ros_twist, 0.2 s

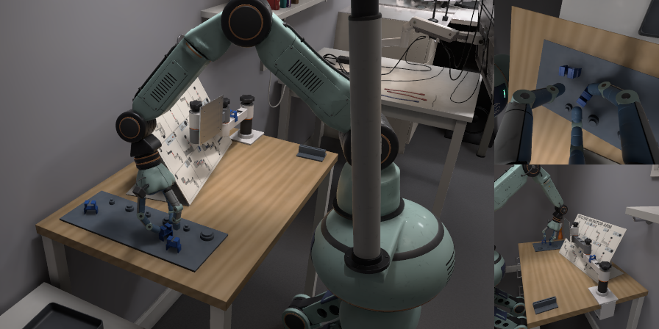R 359 224 833, -37 8 -93, 90 -21 -38, 42, tips 0 -29 146, 25 14 146, -25 15 146. Base. Camera -214 1012 1529, 37 -79 -48, -89 -45 5

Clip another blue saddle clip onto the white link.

twist: {linear: {x: 0.001, y: 0.001, z: -0.033}, angular: {x: 0.03, y: -0.03, z: 0.00}}
gripper: {position: 0.042}
thumb: {thumb_x: 0.000, thumb_y: 0.000, thumb_z: 0.000}
index: {index_x: 0.000, index_y: 0.000, index_z: 0.000}
middle: {middle_x: 0.000, middle_y: 0.000, middle_z: 0.000}
cmd_vel: {linear: {x: 0.000, y: 0.000}, angular: {z: 0.00}}
